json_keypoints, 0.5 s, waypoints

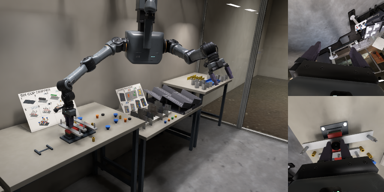R 473 -617 958, -1 0 -100, -79 -62 1, 29. L 807 307 1357, 43 37 -83, -9 93 36, 94. Base. Camera 1965 -464 1658, -92 23 -31, 22 97 5
{"right": {"points": [474.6, -616.9, 1077.8, 492.4, -601.9, 957.6, 454.2, -632.0, 958.0]}, "left": {"points": [755.7, 263.4, 1456.4, 802.2, 360.1, 1378.0, 812.2, 254.4, 1336.5]}, "base": [0.0, 0.0, 0.000]}

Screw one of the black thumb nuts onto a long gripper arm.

{"right": {"points": [473.3, -616.2, 1085.4, 480.8, -610.5, 965.3, 464.8, -623.2, 965.4]}, "left": {"points": [755.7, 263.4, 1456.3, 802.2, 360.1, 1377.9, 812.2, 254.4, 1336.4]}, "base": [-0.1, 0.0, 0.000]}
